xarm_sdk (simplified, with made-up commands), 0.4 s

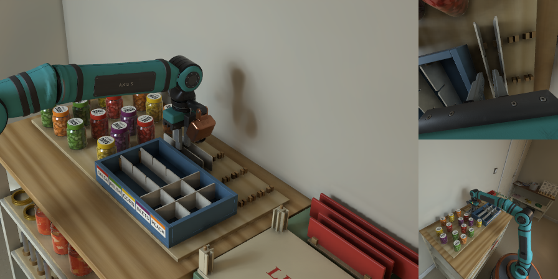R 824 196 72, 0 0 -100, 95 31 0, 20. Camera 371 -1114 946, 32 79 -53, 93 -36 3
arm.set_servo_cartesian([824.3, 195.9, 72.3, -179.8, 0.1, 108.0])
arm.set_gripper_position(153)

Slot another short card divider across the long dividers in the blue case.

arm.set_servo_cartesian([823.4, 195.7, 53.5, -179.9, 0.2, 107.9])
